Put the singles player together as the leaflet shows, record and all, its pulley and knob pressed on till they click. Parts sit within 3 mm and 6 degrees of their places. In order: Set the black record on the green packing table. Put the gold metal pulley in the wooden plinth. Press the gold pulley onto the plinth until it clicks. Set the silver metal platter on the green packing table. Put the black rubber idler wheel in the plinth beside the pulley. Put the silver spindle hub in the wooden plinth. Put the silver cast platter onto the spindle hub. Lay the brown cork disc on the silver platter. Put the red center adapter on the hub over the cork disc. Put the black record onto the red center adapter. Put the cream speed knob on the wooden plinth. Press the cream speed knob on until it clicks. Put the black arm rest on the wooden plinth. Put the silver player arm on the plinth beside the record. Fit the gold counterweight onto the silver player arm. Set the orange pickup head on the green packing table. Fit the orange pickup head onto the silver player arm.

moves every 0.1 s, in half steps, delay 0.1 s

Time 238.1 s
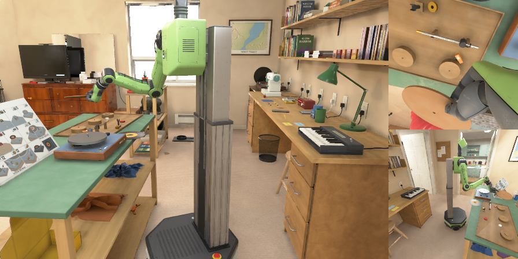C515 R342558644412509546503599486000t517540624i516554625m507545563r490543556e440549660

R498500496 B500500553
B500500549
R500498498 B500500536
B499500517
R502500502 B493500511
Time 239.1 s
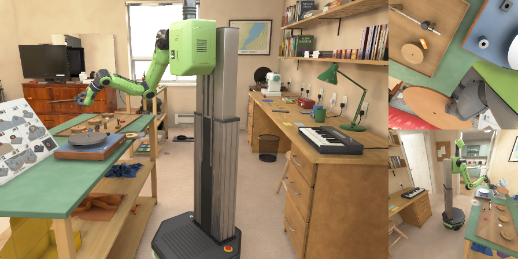C515 R342558610403509522507599487000t517540624i516554625m507545563r490543556e432549649

R502498500 B441495580
R500498500500498500500 B438494582
B437494582
B440494578
B444495572
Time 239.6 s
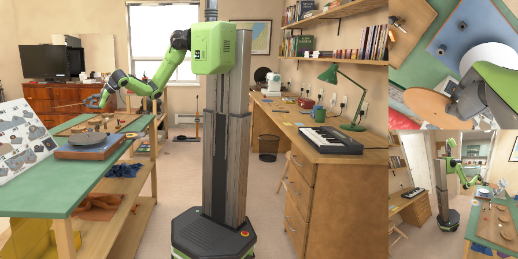C515 R366557584401509493510599490000t516540624i516554625m507545563r490543556e440549647

R498502500 B450495563
B457496552
B467497539
R498500500 B478498523
R496502500500500500500 B489498510
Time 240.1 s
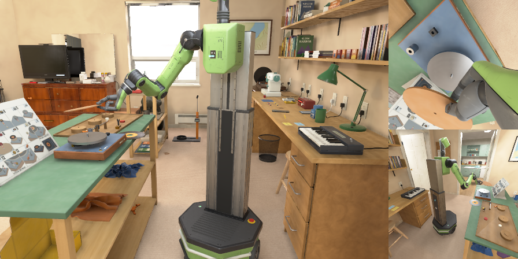C515 R387557571404509474511599492000t516540624i516554625m507545563r490543556e448549647

hold
R498502498
hold
hold
hold
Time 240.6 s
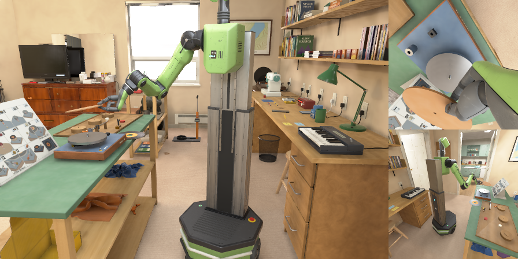C515 R387558571404509473511599492000t516540624i516554625m507545563r490543556e448549648

hold
hold
R498516498502494502500 B500500500
R496532498504490502500
R494554500506484504500
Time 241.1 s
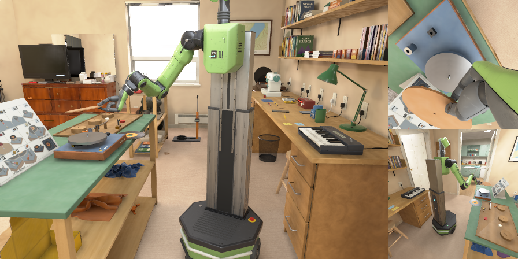C515 R387560570405509471511599493000t516540624i516554625m507545563r490543556e449549649

R494568502508478504500
R494576506510476505500
R499574510510476505500
R503564510508480504500
R505552510506484504500
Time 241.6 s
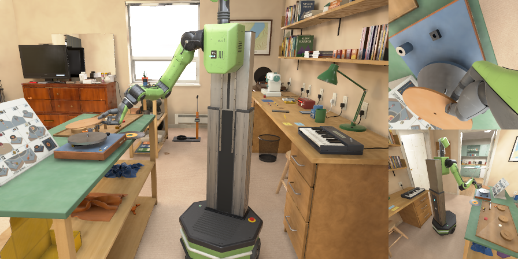C515 R386577571412508454508600503000t516540624i516554625m507545563r490543556e453550656

R504536508504488502500
R502524508502492502500
R502512504
hold
hold
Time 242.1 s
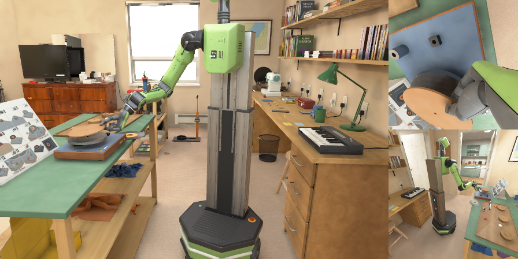C515 R386584573415508447506600506000t516540624i516554625m507545563r490543556e455550660

hold
R502506500
R502512498502502498500t500513495
R502512496504506496500
R502508494504510494500
R504508492503512490500
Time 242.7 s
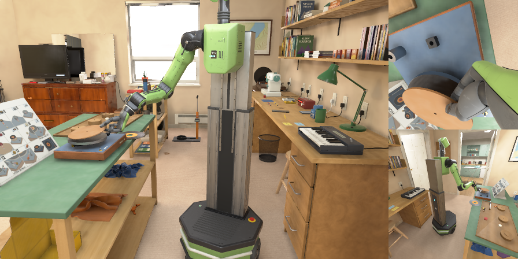C515 R386586572415510449508599507000t516540624i516554625m507545563r490543556e456551658

R505508488505516488500
R503506486507520486500
R503504486505522484500
R503502484505522484500
R505502484505522484500
